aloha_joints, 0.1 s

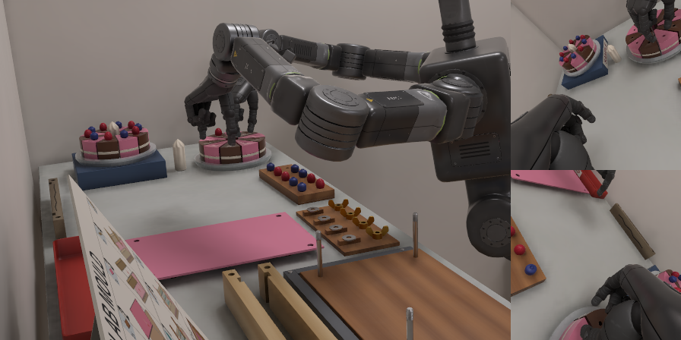R joints 100 28 -74 85 95 -70 -9, 559 -23 959, 0 0 -100, 41 91 0, 16, tips 15 25 124, 15 68 126, 6 43 74, -10 40 66, -22 39 60. L joints 112 63 -79 105 93 -74 15, 515 258 1012, 0 0 -100, -87 49 0, 53, tips 15 -1 124, 15 -93 125, 6 -44 74, -10 -40 66, -21 -39 59. Torso joints 187. Base. Camera -24 1548 1337, 32 -90 -28, -95 -32 -7
[1.952, 1.102, -1.371, 1.835, 1.618, -1.298, 0.257, 0.55, 0.015, -0.001, 0.124, 0.015, -0.093, 0.125, 0.006, -0.044, 0.074, -0.010, -0.040, 0.066, -0.021, -0.039, 0.059, 1.751, 0.484, -1.298, 1.484, 1.657, -1.215, -0.155, 0.17, 0.015, 0.025, 0.124, 0.015, 0.068, 0.126, 0.006, 0.043, 0.074, -0.010, 0.040, 0.066, -0.022, 0.039, 0.060, 0.187, 0.000, 0.000, 0.000]

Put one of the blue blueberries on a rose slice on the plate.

[1.953, 1.102, -1.371, 1.835, 1.618, -1.298, 0.257, 0.55, 0.015, 0.000, 0.124, 0.015, -0.093, 0.125, 0.006, -0.044, 0.074, -0.010, -0.040, 0.065, -0.021, -0.039, 0.060, 1.765, 0.443, -1.337, 1.667, 1.575, -1.171, 0.086, 0.17, 0.015, 0.024, 0.124, 0.015, 0.068, 0.126, 0.006, 0.043, 0.074, -0.010, 0.040, 0.066, -0.021, 0.038, 0.059, 0.187, 0.000, 0.000, 0.000]
